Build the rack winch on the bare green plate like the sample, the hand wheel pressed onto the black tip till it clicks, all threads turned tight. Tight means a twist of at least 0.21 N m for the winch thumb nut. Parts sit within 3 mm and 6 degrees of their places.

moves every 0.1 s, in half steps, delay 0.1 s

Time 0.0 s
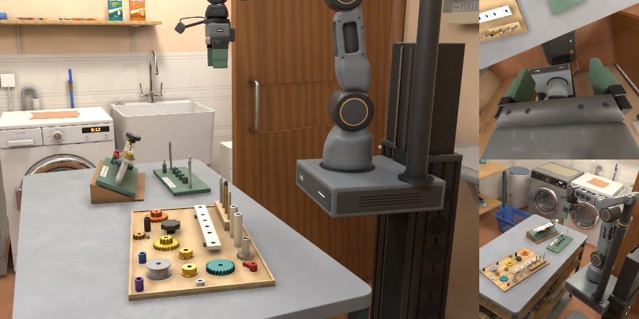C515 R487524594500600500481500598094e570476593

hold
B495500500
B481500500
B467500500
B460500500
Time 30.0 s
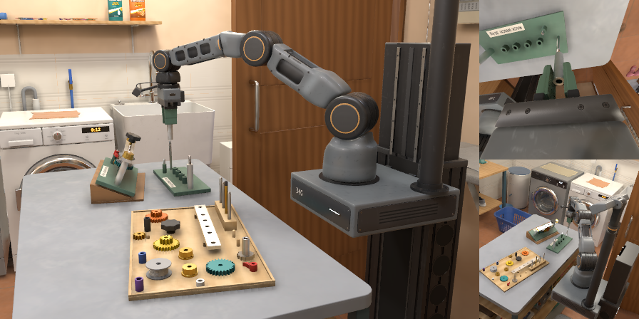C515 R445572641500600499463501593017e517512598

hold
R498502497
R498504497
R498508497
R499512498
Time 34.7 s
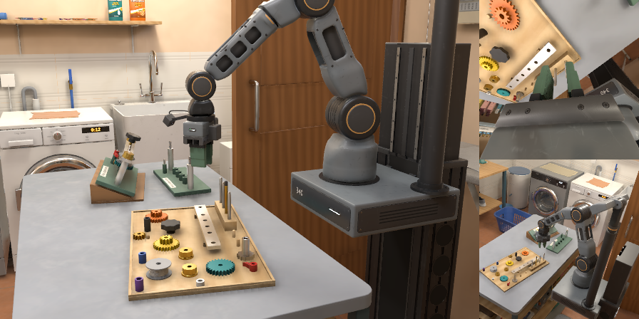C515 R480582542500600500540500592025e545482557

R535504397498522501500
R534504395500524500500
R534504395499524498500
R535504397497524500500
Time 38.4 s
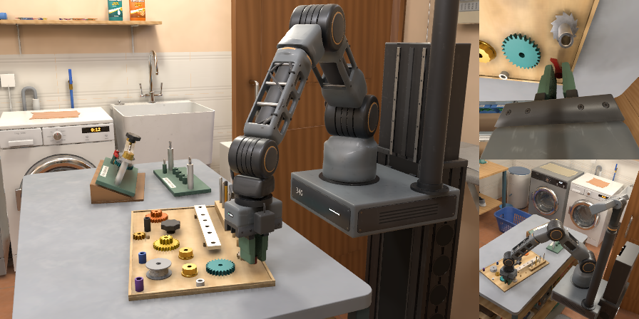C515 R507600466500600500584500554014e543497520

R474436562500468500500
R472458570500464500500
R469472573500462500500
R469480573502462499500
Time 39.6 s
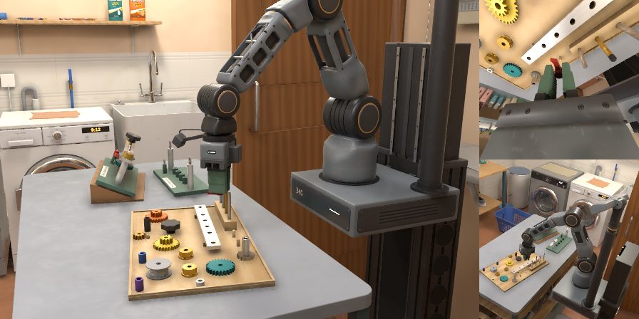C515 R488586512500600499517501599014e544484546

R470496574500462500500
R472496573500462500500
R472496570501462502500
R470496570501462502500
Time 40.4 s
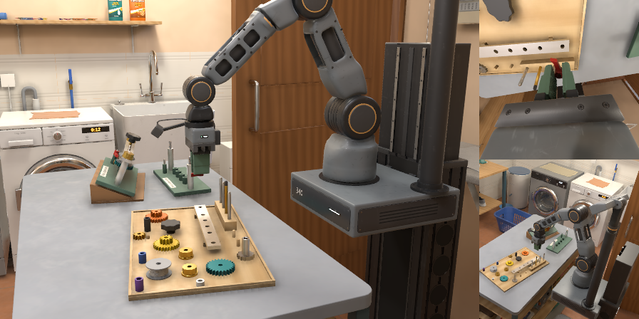C515 R476584542500600499464501593014e540483558

R471496571501462502500
R470496574501462502500
R471496571500464500500
R471496571500462500500
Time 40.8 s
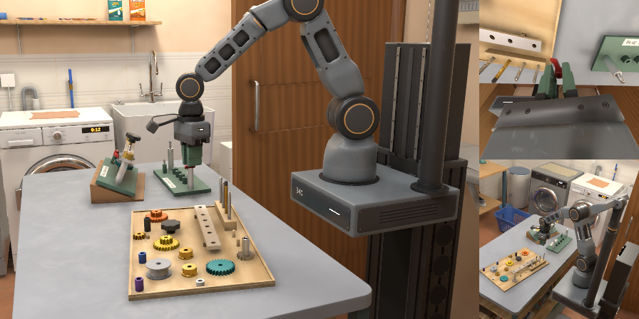C515 R469583558500600499439501579014e537485563

R471496571501462502500
R472496573501462502500
R472496573500462500500
R471496571500464500500
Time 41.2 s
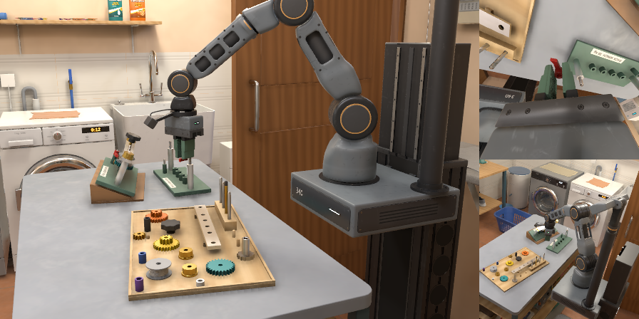C515 R463582574500600499419501558014e533487569

R471498571503464500500
R472498570503462500500
R471496571500462500500
R472496573500464500500
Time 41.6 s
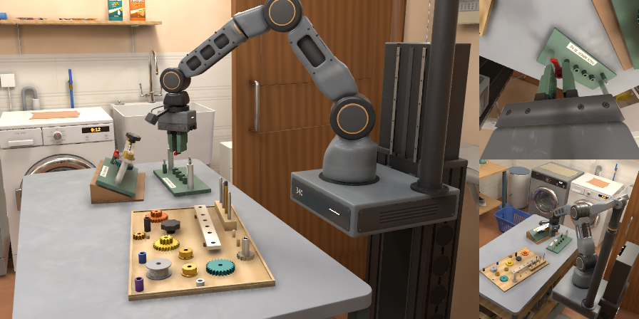C515 R455581592500600499404501529014e527492575

R472496573501464502500
R471496571501462502500
R471496571500462500500
R472498570500464500500
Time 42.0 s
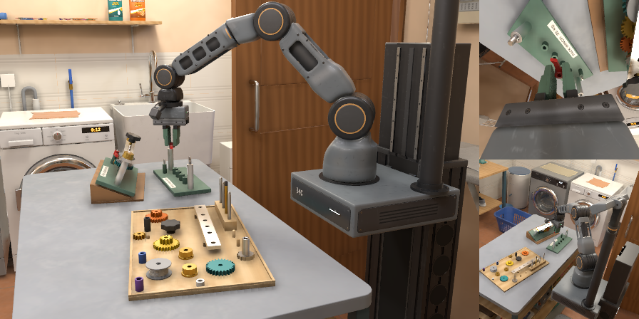C515 R450581606500600499400500505014e522498583

R471498571500462500500
R471502571501462502500
R472516570501464502500
R474530566500466500500
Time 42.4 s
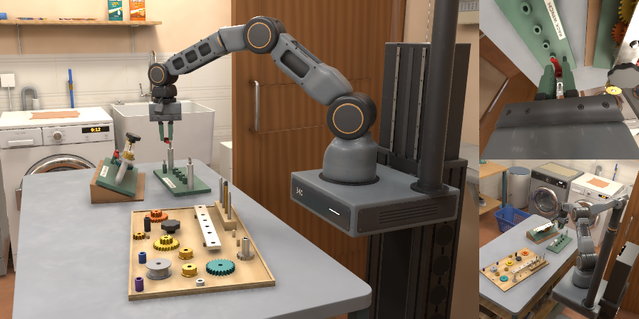C515 R443581622500600499403500476014e516508591

R482550543500478500500
R492564519501490502500
R498552504
R500530500
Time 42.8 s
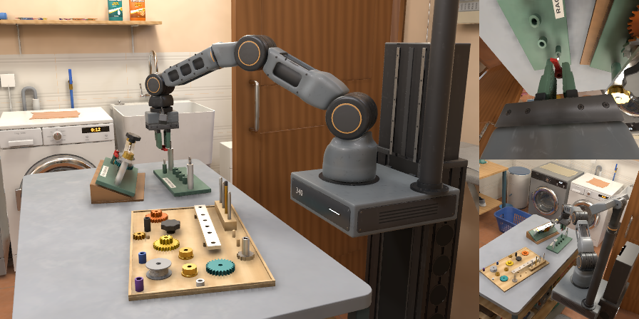C515 R440593630500600499407500463014e512517595

R502514499
hold
hold
hold
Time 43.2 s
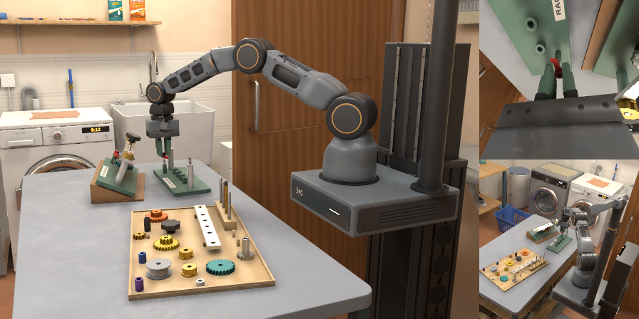C515 R440595630500600499407500463014e512517595

R502504499
R502508499499500498500
R502512499
R500514500
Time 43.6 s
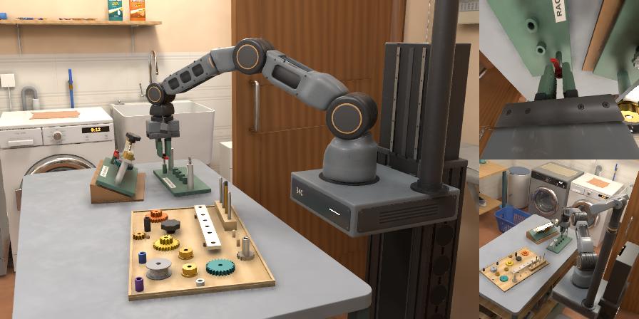C515 R440596630500600499407500463014e511518595

R500520500
R500530497
R500534497
R500538497
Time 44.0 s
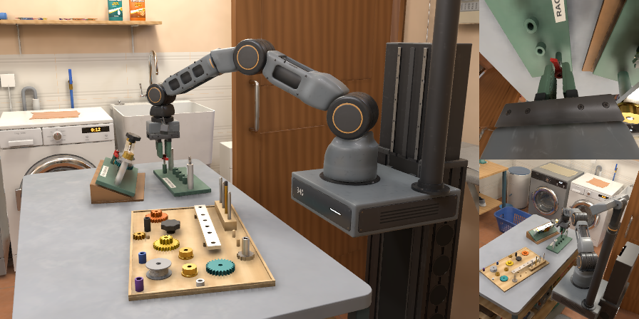C515 R440596630499600499407499463014e511518595

hold
hold
R502518499
R502498496
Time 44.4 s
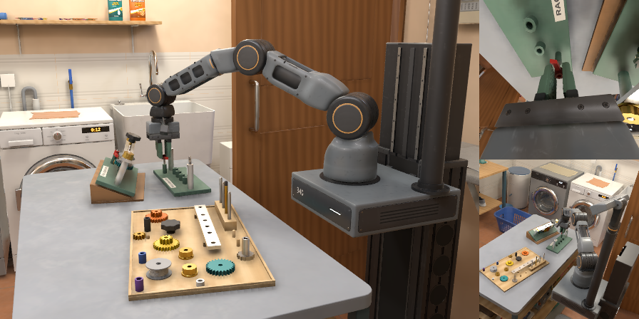C515 R440597630500600499407500463014e511518595

R501490494
R501484494501500502500
hold
R500496500
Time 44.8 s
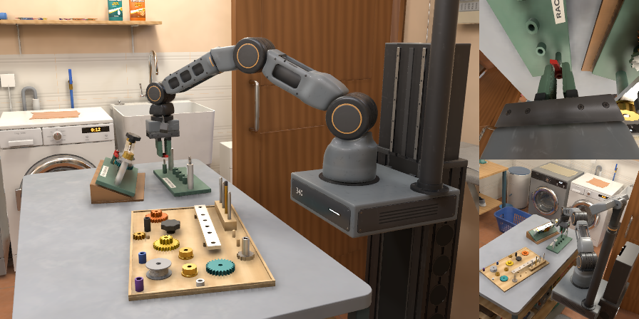C515 R440595629500600499407500463014e512516595

hold
hold
R500502500507500502500
R501502502515500506500
R501500502519500508500
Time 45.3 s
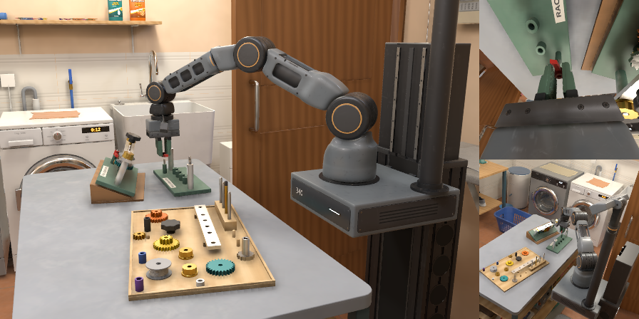C515 R440595629498600505407500463014e513514593

R500500503519500508500
R498500501514498505500
R499500498508498501500
R500500500504500502500
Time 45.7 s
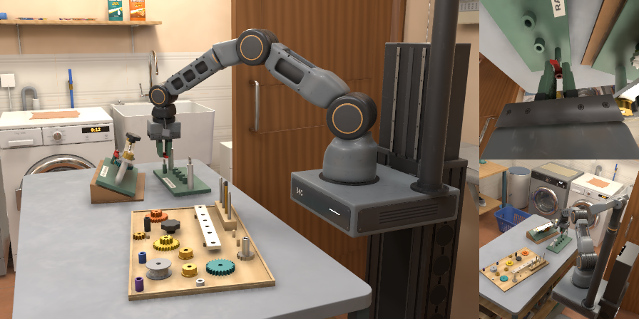C515 R440595630494599515407500462014e514511591

hold
hold
hold
R500502500
R503506500500502500500
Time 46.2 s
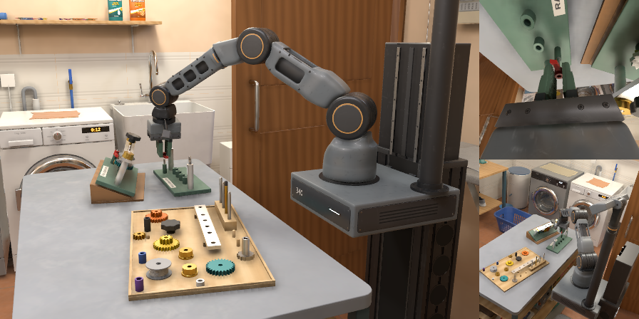C515 R440595630493598516407499462014e514511591

R503510500
R500512500
R500518500
R500522500
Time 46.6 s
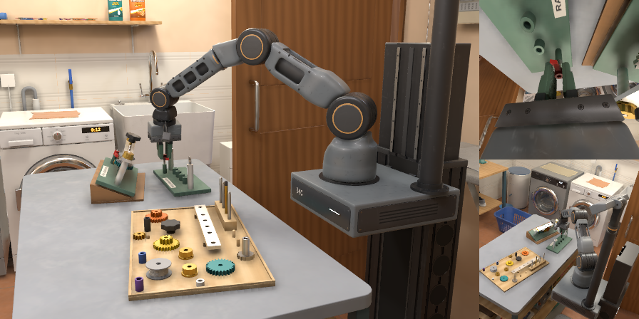C515 R441597630493598516407499463014e513512591

R500522500
R500512500
hold
hold
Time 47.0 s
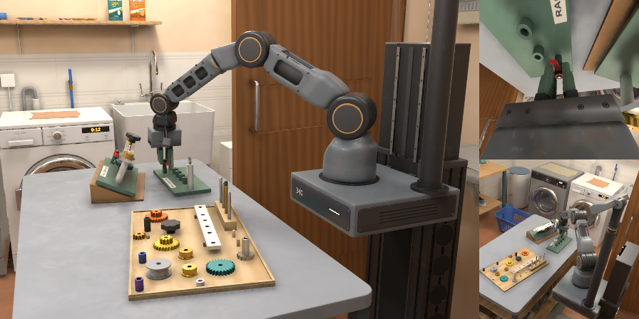C515 R441601630493598516407499463014e513513592

R500500500500500500510
R500500500500500500508
hold
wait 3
R500496500
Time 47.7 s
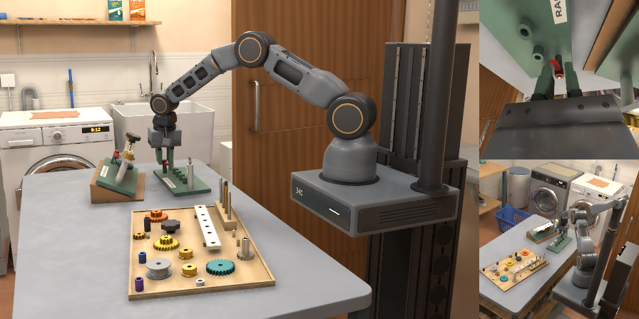C515 R441601630493598516407499463022e513513592

R500474500
R500444500
R500418500
R500402493500504500500
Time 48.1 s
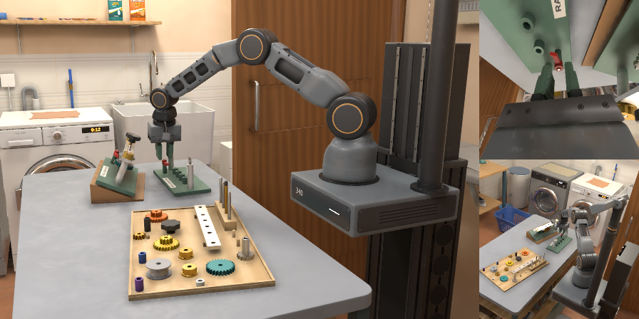C515 R441592630493598516407499463022e515508590

R502412469498516501500
R503430443497528502510
R503458430495534504500
R502480426495536504500
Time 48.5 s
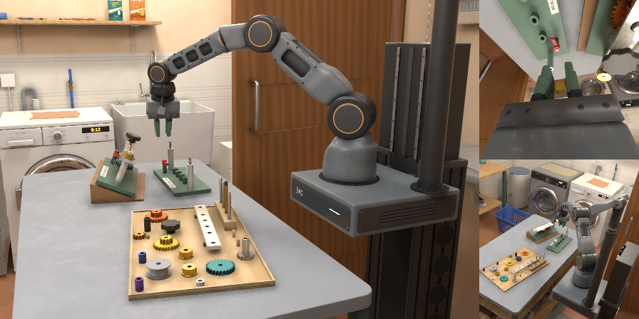C515 R441574619494599515402497481022e520500584

R504494425495536504500
R504498425494536505500
R504502425492536503500
R504508425494536502500
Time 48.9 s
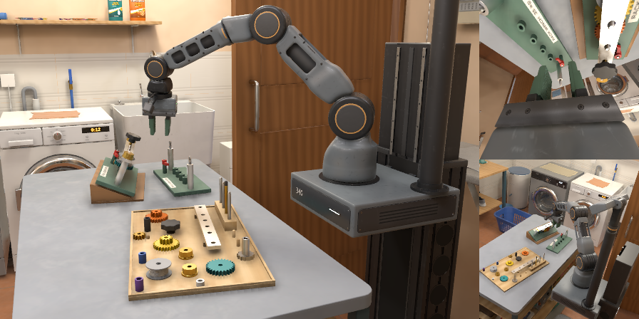C515 R442573604494599513400493505032e522496577

R504510422495538504500
R506510424495538504500
R505510426494536502500
R504510425494536502500
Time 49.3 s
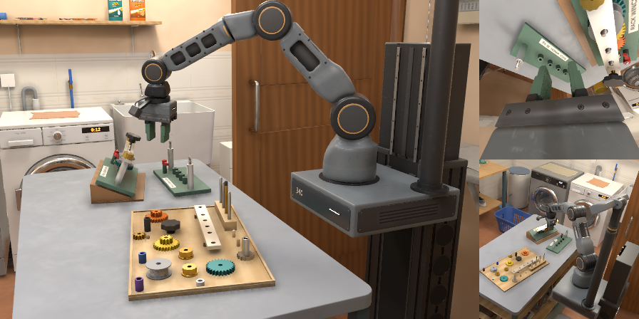C515 R444576588496599511406492534032e523495571

R504510422497538502500
R504510425497538502500
R504510425494538502500
R505510426494536502500
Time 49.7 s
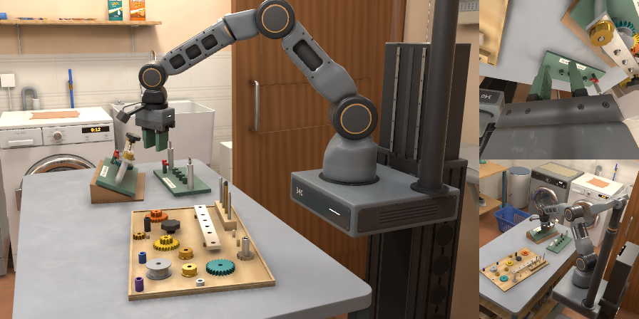C515 R445578568497600508422492562032e523494564

R504510425497536502500
R504510422496538501500
R504510425496538501500
R505510426496536501500
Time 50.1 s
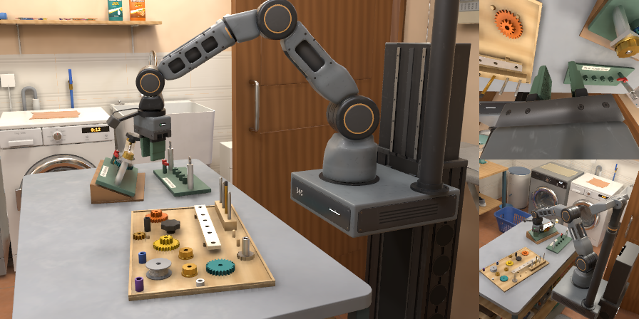C515 R446580554498600506440494580032e522495558

R504510425496536501500
R504512425496538501500
R504512425496538501500
R504510425496538501500
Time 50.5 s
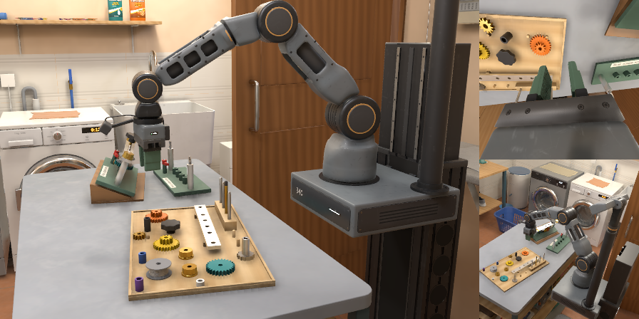C515 R447583537499600504465496594032e521497551

R506514424496536501500
R506518424496536501500
R506522424497538500500
R504528425497538500500
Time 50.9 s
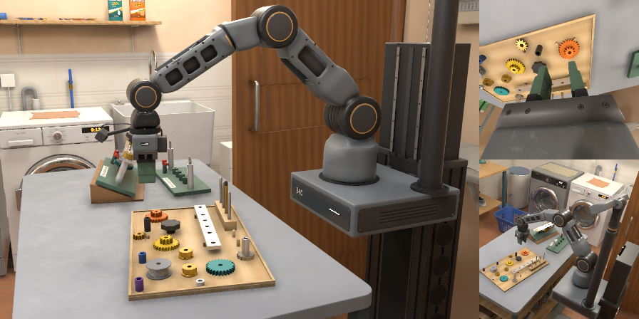C515 R448587518500600502497498600032e519501544

R504542425497536500500
R505556429497534500500
R503566450497524500500
R501566474497514500500
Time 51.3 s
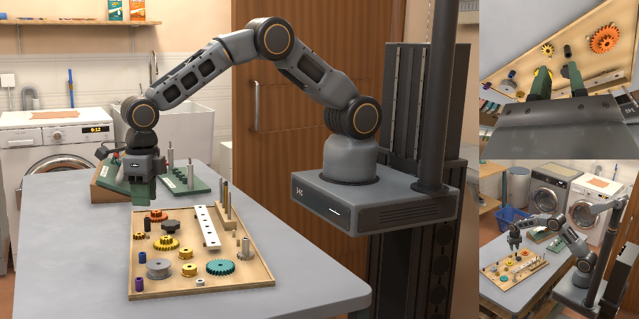C515 R449596504501600501519499598032e516509536

R501550492
R502530499
R501514502
R500504500
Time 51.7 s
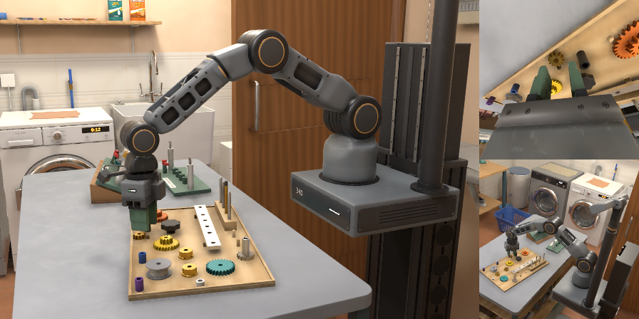C515 R449606502501600500523500597032e513513535

hold
hold
hold
R499510498
R498522497
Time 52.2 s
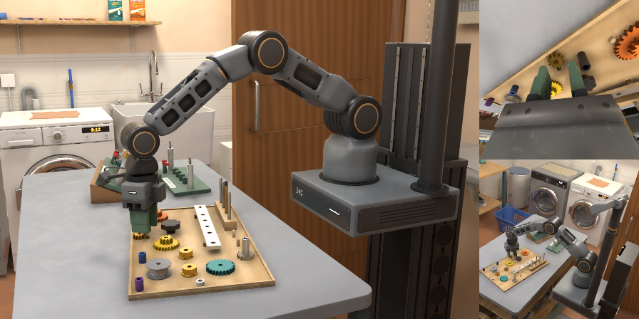C515 R449606502501600500523500597032e513514534

R498520497
R499512498
hold
hold
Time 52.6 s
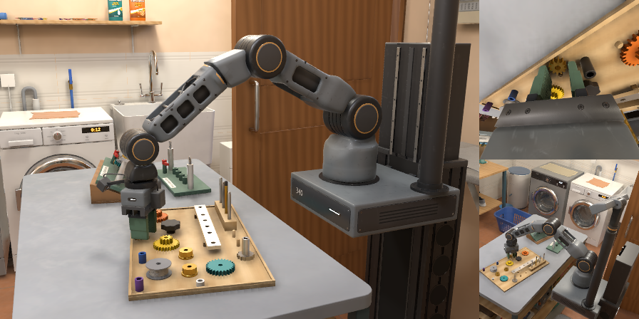C515 R449610501501600500523500597032e512516534

R500500500500500500468
hold
hold
hold
hold
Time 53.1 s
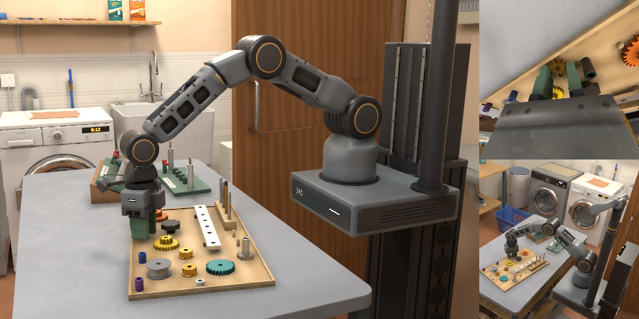C515 R449610501501600500523500597022e512516534

hold
R501496502
R501474502
R500450510
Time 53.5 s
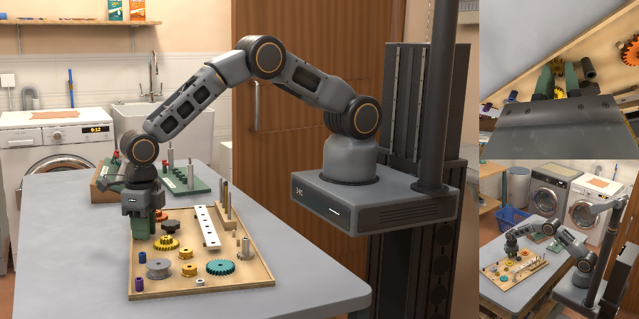C515 R449609501501600500523500597021e513514534

R501444544
R502452580
R502470600500498500500
R503486608
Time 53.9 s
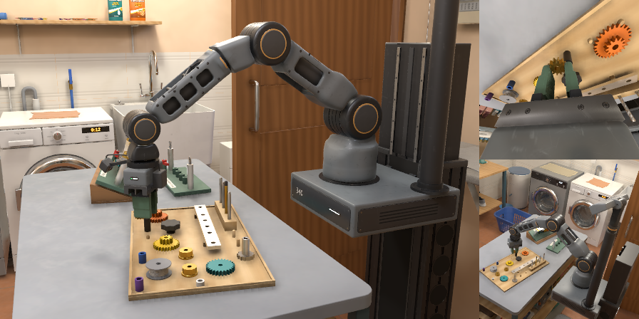C515 R449598514500600499523501597021e516505543

R504494606500498500500
R505494611500496500500
R504496609
R502496610502498499500
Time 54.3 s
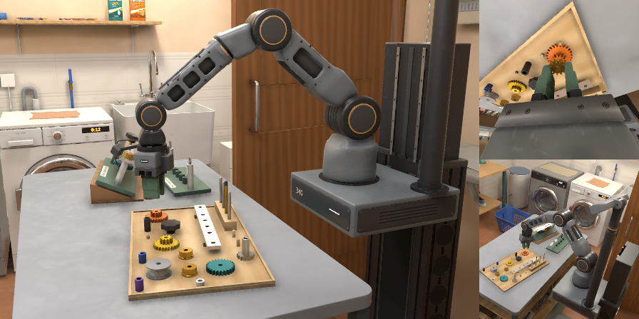C515 R450597538500600499521501598021e518500554

R504496609
R505496608503498500500
R504496609501496502500
R504496609
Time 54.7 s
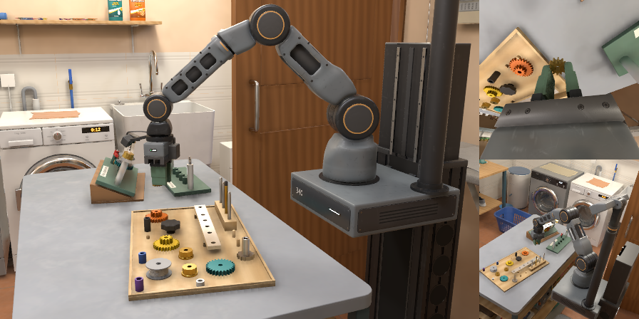C515 R451596562500600499519501598021e519497565

R504496609
R502496610502498499500
R504496609
R503496608500498500500
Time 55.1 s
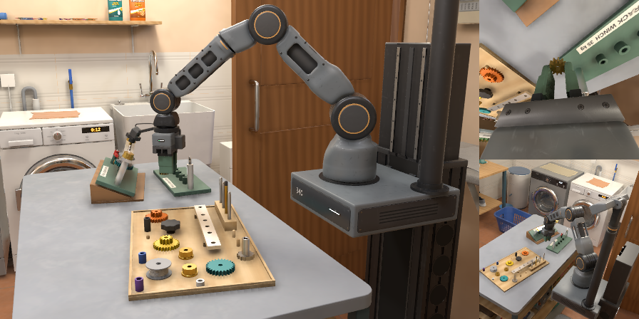C515 R451595586500600499517501598021e520498576

R504496609500498500500
R504498609
R503498608501498502500
R505502604501496502500
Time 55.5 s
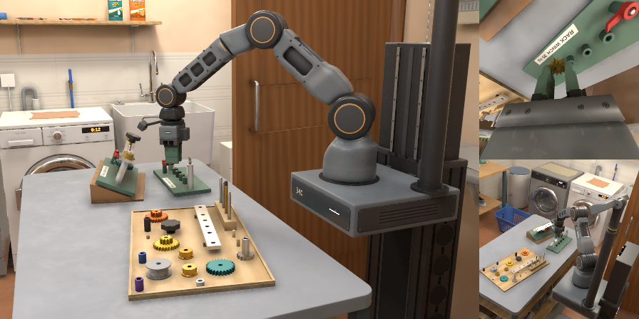C515 R452594614500600499516501599021e519502587

R504520579
R502536553
R501536524502500499500
R499524506
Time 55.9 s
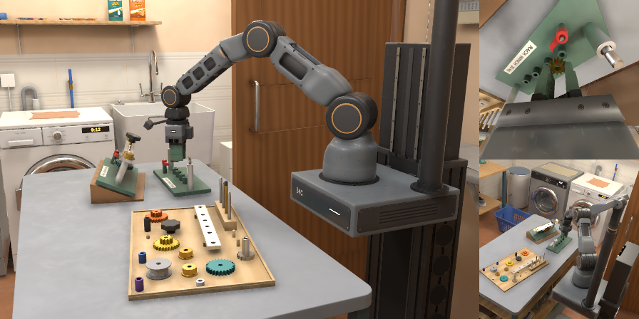C515 R453600627500600499514501599021e517508594

R499512498
hold
hold
hold
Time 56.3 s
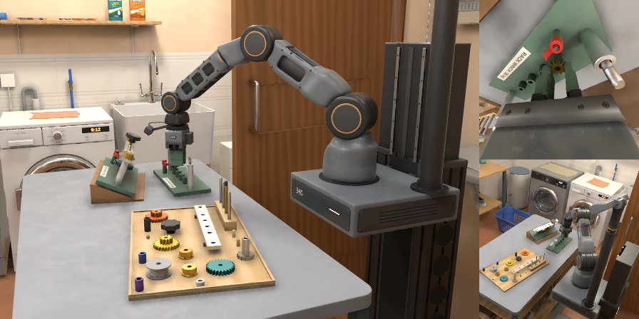C515 R452602626500600499514501599021e517509594

R500502500
R500506500
R500508500
R500508500
hold
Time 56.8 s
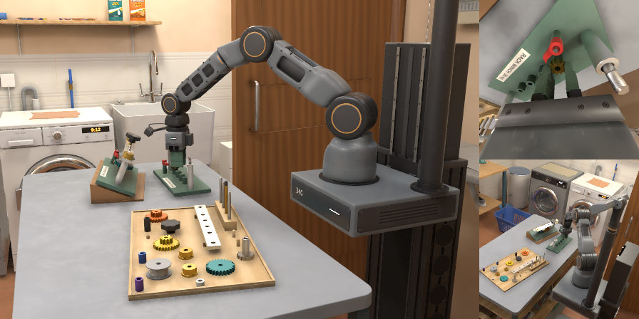C515 R452603626500600499515501599021e516510594

hold
R500502500500500500510
R500502500500500500509
hold
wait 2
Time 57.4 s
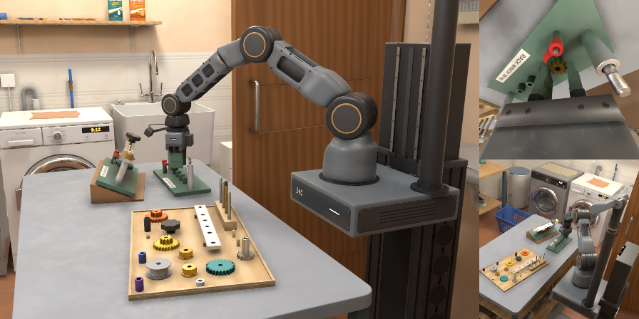C515 R452604627500600499515501599030e516510594

hold
R500486500
R500464500
R505440486
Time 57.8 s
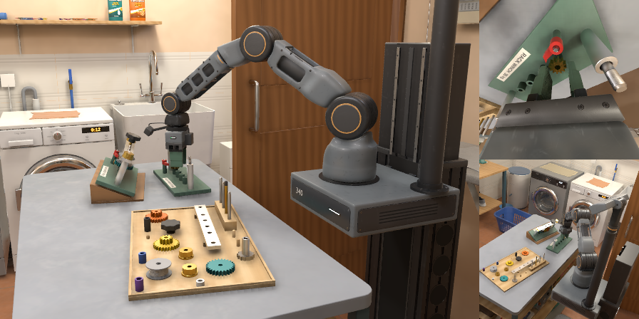C515 R452598626500600499515501599030e517508594

R515426464
R525430439
R532446419
R536466408500500500490
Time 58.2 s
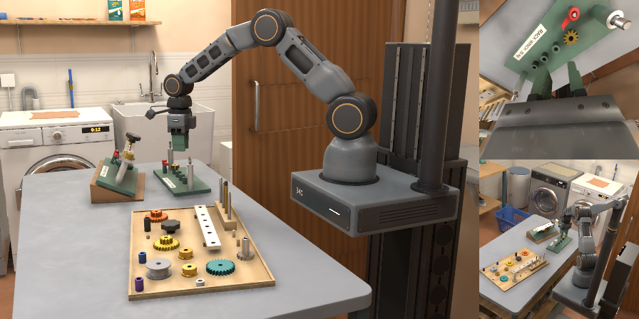C515 R459585612500600500514500599030e525496585

R538478404
R539486401
R539492401499500498500
R539494401
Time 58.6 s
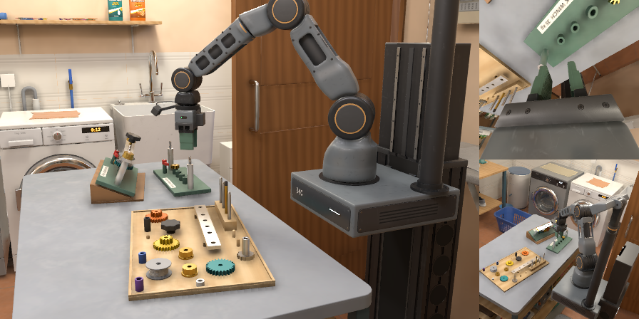C515 R466582593500600500515500599022e535487575

R540494400
R540496400
R539496401
R539496399
